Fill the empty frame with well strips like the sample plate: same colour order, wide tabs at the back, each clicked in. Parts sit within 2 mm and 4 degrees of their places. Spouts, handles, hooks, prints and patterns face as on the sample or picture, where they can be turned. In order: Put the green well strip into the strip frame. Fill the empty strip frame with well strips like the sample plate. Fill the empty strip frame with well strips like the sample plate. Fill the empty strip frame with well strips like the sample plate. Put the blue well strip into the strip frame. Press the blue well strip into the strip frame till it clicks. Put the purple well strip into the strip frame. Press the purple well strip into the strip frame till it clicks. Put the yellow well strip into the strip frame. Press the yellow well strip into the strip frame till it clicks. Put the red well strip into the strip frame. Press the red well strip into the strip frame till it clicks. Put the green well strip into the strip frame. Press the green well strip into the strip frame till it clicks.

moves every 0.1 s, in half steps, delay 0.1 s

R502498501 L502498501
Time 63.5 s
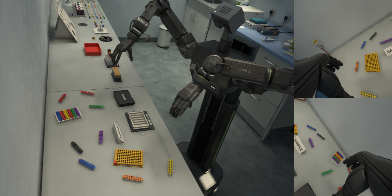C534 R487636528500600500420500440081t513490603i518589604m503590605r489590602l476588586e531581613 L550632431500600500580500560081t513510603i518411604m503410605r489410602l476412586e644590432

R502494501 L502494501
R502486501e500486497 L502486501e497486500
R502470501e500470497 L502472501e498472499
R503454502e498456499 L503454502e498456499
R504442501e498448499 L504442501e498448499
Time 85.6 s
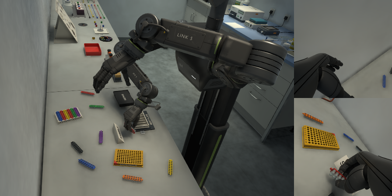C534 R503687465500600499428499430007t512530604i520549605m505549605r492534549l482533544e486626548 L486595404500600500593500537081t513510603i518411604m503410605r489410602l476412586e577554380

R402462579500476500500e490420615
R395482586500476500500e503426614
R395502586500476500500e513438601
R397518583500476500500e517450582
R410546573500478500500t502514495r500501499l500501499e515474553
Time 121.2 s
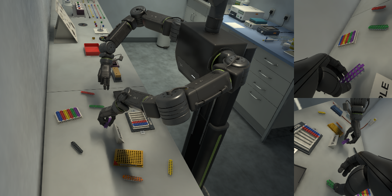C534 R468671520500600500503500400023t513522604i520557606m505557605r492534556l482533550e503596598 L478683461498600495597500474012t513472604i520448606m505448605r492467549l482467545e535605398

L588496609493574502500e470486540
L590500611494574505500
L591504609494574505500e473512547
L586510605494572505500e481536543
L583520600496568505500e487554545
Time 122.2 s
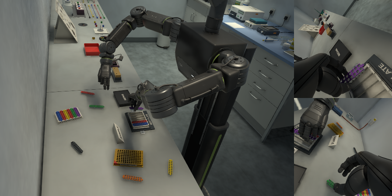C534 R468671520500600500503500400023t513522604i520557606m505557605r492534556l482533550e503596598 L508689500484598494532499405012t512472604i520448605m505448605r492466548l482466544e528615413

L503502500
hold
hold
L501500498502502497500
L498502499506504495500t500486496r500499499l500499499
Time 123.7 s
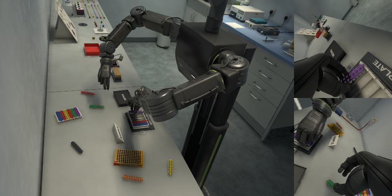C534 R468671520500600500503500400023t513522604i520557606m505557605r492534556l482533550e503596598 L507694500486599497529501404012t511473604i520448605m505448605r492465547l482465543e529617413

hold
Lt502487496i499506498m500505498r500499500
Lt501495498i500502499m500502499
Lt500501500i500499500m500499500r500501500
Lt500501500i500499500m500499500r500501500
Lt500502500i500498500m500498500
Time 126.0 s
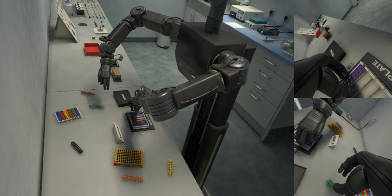C534 R468671520500600500503500400023t513522604i520557606m505557605r492534556l482533550e503596598 L508693500489599496529499404023t512479604i520443605m506443605r492467555l482467550e528615413

L519496484486498475500e490482510
L517500487490498480500e495492506
L512506494e500506503
L508512496e504516501
L504516498e508526499
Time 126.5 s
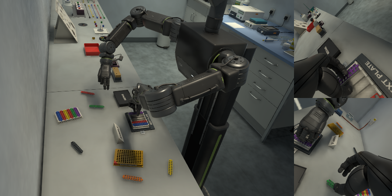C534 R468671520500600500503500400023t513522604i520557606m505557605r492534556l482533550e503596598 L511693497503599489529488405023t512479604i520443605m506443605r492467556l482467550e527613414

L503518500e510528500
L502522497e509526502
L502522497m500497501
L502522494i501497502
L503520492i501496502m500495502
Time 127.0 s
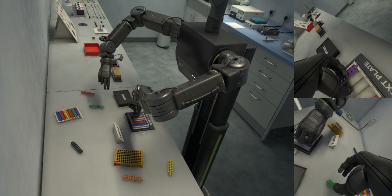C534 R468671520500600500503500400023t513522604i520557606m505557605r492534556l482533550e503596598 L512694498503599490529489405020t512479604i519446603m505446604r492467556l482467550e529617413

Li501494503m500494503
L504520491496500499500i501493503m500493503
Li501492503
L503518492t500501500i502490503m500490503
L504494491496506499500t500502500i502488503m500488503
L505464489496512499500i502487503m500488503
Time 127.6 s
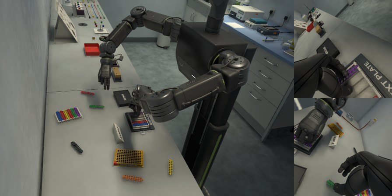C534 R468671520500600500503500400023t513522604i520557606m505557605r492534556l482533550e503596598 L512694497503599490529489405023t512479604i520445605m505443605r492467556l482467550e529617413

L511442478500526500500i502487502m500489502
L520430463502540501500i500498500m500499500e504440461
L538440434502556501500i499505499m500505499e521446438
L553456407503568500500i499507499m500507499e537456423
L560474388506576499500i499505499m500505499
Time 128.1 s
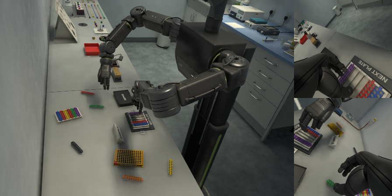C534 R468671520500600499503499400023t513522604i520557606m505557605r492534556l482533550e503596598 L515683489500599489504489401031t512481604i521437606m505437606r492467556l482467550e529608407

L561488379506580499500
L564496378507582498500
L565498377505582496500
L565500377504582495500e562492439
L567500375504582495500e557488450
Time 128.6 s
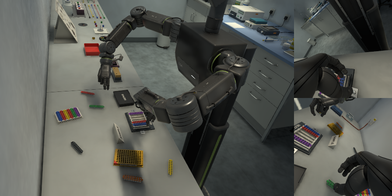C534 R468671520500600499503499400023t513522604i520557606m505557605r492534556l482533550e503596598 L528681464496600495448493415028t512481604i520440606m505440606r492467556l482467550e542604389

L565500377504584495500e552482456
L564500376502582494500e547478463
L564502376501582496500e542472469
L564504376499582494500e542470469
L562510382499580494500e538476476
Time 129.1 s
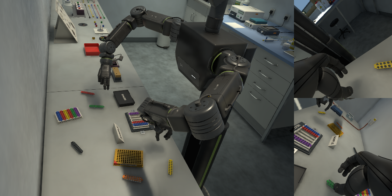C534 R468671520500600500503500400023t513522604i520557606m505557605r492534556l482533550e503596598 L541681438496600500409496459028t512481604i520440606m505440606r492467556l482467550e554600379

L556518393499574494500e526480485
L542532419498562496500e509492494
L527544450498552496500e487510508
L512538477497534498500e478516513
L506522492
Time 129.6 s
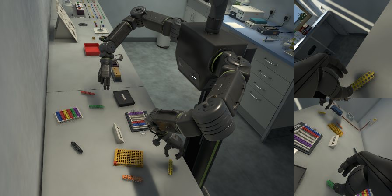C534 R468671520500600500503500400023t513522604i520557606m505557605r492534556l482533550e503596598 L551688420500600501400500508028t512481604i520440606m505440606r492467556l482467550e558598377

hold
hold
hold
L501518498
L501534498500502500500
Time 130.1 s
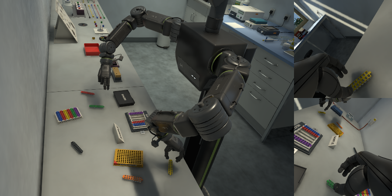C534 R468671520500600500503500400023t513522604i520557606m505557605r492534556l482533550e503596598 L551690420500600500401500511028t512481604i520440606m505440606r492467556l482467550e557599377

L501544498
L503542500
L503532500
L503524500499500502500
L503516500
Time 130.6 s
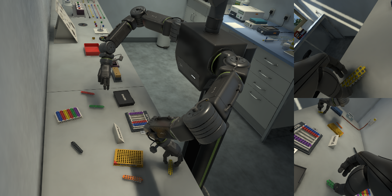C534 R468671520500600500503500400023t513522604i520557606m505557605r492534556l482533550e503596598 L551698420500600500401500512028t512481604i520440606m505440606r492467556l482467550e555604379

L502510501
hold
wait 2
L503500500t501498500i500504500m500503500
Lt501492500i500506500m500506500
Lt500490500i500506500
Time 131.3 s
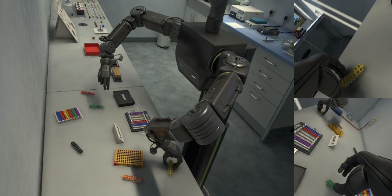C534 R468671520500600500503500400023t513522604i520557606m505557605r492534556l482533550e503596598 L551699420500600500401500512027t512481604i520441606m505441606r492467556l482467550e555605380

Lt500496500i500506500m500506500
Lt500496500i500505500m500505500
Lt501496499i500503499m500503499r500500499
Lt501489496i499504498m500504497r500500498l501500498
Lt502484494i499506497m500505496r500500497
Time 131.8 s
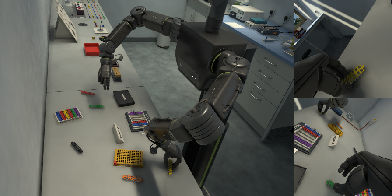C534 R468671520500600500503500400023t513522604i520557606m505557605r492534556l482533550e503596598 L551699420500600500401500512014t513475605i520448606m505447606r492467555l482467550e555605380

L501496498500498500500
L502480501500494500500i499508498m500507498r500500497l501500498
L500460503501486498500t501487496
L496438509503470500500r500500498l500500498e523464482
L489426522504456501500r500500498l500500498
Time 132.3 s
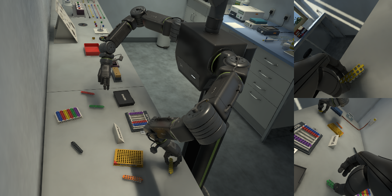C534 R468671520500600500503500400023t513522604i520557606m505557605r492534556l482533550e503596598 L551695420500600500400500507012t513472604i520448605m506447605r492467552l483467547e557602378

L474426545504440501500
L461436570506430502500r500500498l500500498
L450456592507422500500e487498508
L443474605508420503500e478510513
L438488611508418503500r499499499l500499499e467516521
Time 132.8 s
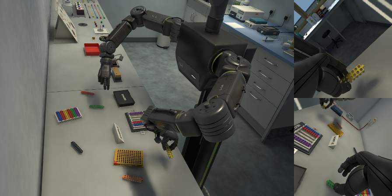C534 R468671520500600500503500400023t513522604i520557606m505557605r492534556l482533550e503596598 L545683430498600503406500466012t513473604i520448605m506448605r492467549l482467544e560598376

L439496614506418505500e467520521
L438498615508418506500e465520524
L438500615507418508500e460514528
L438500615507418508500r500499499l500499499e446502540
L438500615506418509500e435486549
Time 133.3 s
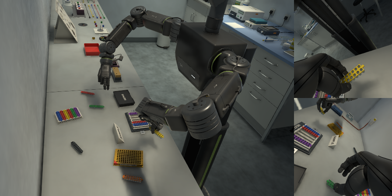C534 R468671520500600500503500400023t513522604i520557606m505557605r492534556l482533550e503596598 L529681457492600504447499415012t513473604i520448605m506448605r491466548l482466544e549601383

L438502615503418510500e429496562
L442504616504420508500e443532560
L448512611506424509500e468580551
L455524598506428509500
L465538568505438511500
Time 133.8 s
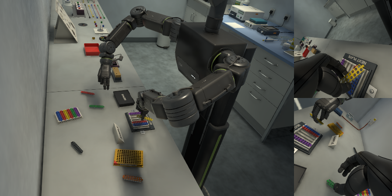C534 R467671520500600500503500400023t513522604i520557606m505557605r492534556l482533550e503596598 L516683480487599498502498400012t513473604i520448605m506448605r492465547l482465543e539610395

L479546539503448510500
L493538517502466507500
hold
hold
hold
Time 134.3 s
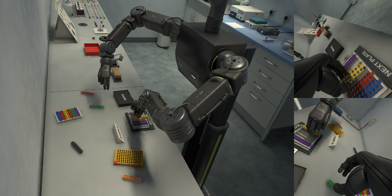C534 R468671520500600500503500400023t513522604i520557606m505557605r492534556l482533550e503596598 L512690487484599495530500405012t513473604i520448605m506448605r492465547l482465543e543625398

hold
L502500501496498499500
L500502503492498497500
L500504503
L502506501497498498500
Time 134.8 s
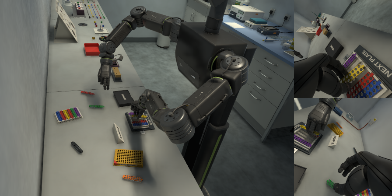C534 R468671520500600500503500400023t513522604i520557606m505557605r492534556l482533550e503596598 L512691487485599492531497405012t513473604i520448605m506448605r492465547l482465543e541625399

L503508500
L503510500
L504512498
L503512500
L503510500
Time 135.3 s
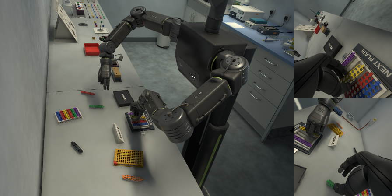C534 R468671520500600500503500400023t513522604i520557606m505557605r492534556l482533550e503596598 L512693488486599491532496405012t513473604i520448605m506448605r492465547l482465543e541626400

L503508500
hold
Lt503486495r500499499
hold
hold
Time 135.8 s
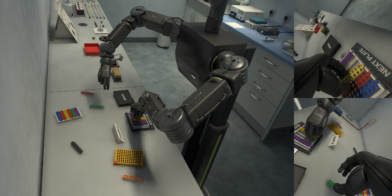C534 R468671520500600500503500400023t513522604i520557606m505557605r492534556l482533550e503596598 L512694488486599491532496405012t513473604i520448605m506448605r492465547l482465543e542627400

Lt501493498i499504499m499503499
Lt499500500i500501500m500501500r500501500
Lt499501500i500499500m500499500
Lt500501500i500498500m500498500
Lt500502500i500497500m500497500
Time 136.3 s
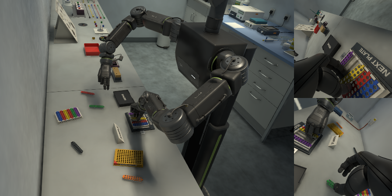C534 R468671520500600500503500400023t513522604i520557606m505557605r492534556l482533550e503596598 L512694488486599491532496405015t513475604i520447606m506447606r492465547l482465543e542627400

Lt500502500i500497500m500497500
Lt500503500
Lt500502500i500498500m500498500r500500501
Lr500502502l500500502
Lr500501505l500501503
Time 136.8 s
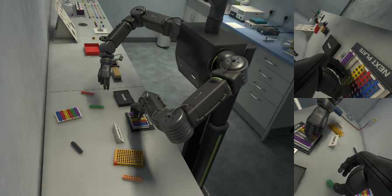C534 R468671520500600500503500400023t513522604i520557606m505557605r492534556l482533550e503596598 L512694488486599491532496405021t512477604i520444606m506443606r492465547l482465543e542627400

Ll500502505
Lt500501500r500498505l500501503
Lr500499503
Lr500499503l500500501
hold
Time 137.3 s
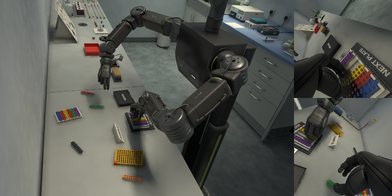C534 R468671520500600500503500400023t513522604i520557606m505557605r492534556l482533550e503596598 L512694488486599491532496405023t512478604i520443606m506443606r492466553l482467547e542627400

Lr500500501l500500501
L501498498498500499500r500501501l501500501
L504490498498500496500l501500502
L506484495498502493500
L514482488498502486500
L517488483497502478500
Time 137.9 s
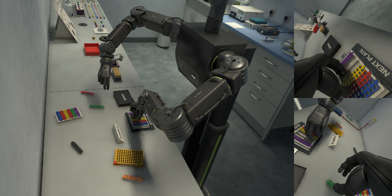C534 R468671520500600500503500400023t513522604i520557606m505557605r492534556l482533550e503596598 L512693487488599490531494405023t512478604i520443606m506443606r492466556l482467550e541626400

L519496481496500475500
L515502486497500478500
L512508491
L506512495
L505518496e496500505
